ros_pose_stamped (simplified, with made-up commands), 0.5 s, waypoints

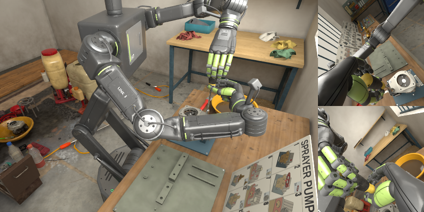R 450 -128 1092, -88 47 -7, 47 88 -6, 19, tips 14 28 124, 23 61 125, 6 63 126, -10 43 56, -22 42 51. L 442 -125 1148, -1 0 -100, 15 99 0, 50, tips 15 -15 124, 21 -79 125, 4 -80 125, -13 -80 122, -28 -82 109. Base. Camera 446 -794 1476, -24 77 -60, 96 28 -2
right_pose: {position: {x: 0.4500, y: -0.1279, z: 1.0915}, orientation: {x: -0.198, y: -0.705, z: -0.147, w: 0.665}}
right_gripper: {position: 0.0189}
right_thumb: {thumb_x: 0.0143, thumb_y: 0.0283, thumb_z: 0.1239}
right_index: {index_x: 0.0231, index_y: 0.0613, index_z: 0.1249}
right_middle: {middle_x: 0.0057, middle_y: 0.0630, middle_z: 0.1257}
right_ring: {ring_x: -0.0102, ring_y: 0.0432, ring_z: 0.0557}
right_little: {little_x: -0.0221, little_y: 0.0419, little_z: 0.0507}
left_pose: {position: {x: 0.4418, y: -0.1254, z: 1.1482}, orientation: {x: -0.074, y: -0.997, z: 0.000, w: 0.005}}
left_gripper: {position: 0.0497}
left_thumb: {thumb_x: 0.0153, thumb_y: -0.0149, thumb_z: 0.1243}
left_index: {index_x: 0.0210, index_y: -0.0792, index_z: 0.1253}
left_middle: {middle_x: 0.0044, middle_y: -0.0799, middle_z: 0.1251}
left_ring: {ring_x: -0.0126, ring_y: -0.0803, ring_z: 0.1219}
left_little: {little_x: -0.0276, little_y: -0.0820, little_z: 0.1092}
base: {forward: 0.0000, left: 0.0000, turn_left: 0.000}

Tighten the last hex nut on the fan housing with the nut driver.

right_pose: {position: {x: 0.4499, y: -0.1282, z: 1.0885}, orientation: {x: -0.198, y: -0.705, z: -0.147, w: 0.665}}
right_gripper: {position: 0.0039}
right_thumb: {thumb_x: 0.0178, thumb_y: 0.0561, thumb_z: 0.1130}
right_index: {index_x: 0.0215, index_y: 0.0485, index_z: 0.1201}
right_middle: {middle_x: 0.0061, middle_y: 0.0498, middle_z: 0.1205}
right_ring: {ring_x: -0.0103, ring_y: 0.0435, ring_z: 0.0556}
right_little: {little_x: -0.0217, little_y: 0.0419, little_z: 0.0506}
left_pose: {position: {x: 0.4417, y: -0.1254, z: 1.1482}, orientation: {x: -0.074, y: -0.997, z: 0.000, w: 0.005}}
left_thumb: {thumb_x: 0.0154, thumb_y: -0.0145, thumb_z: 0.1243}
left_index: {index_x: 0.0210, index_y: -0.0785, index_z: 0.1255}
left_ring: {ring_x: -0.0126, ring_y: -0.0801, ring_z: 0.1218}
base: {forward: 0.0000, left: 0.0001, turn_left: 0.001}
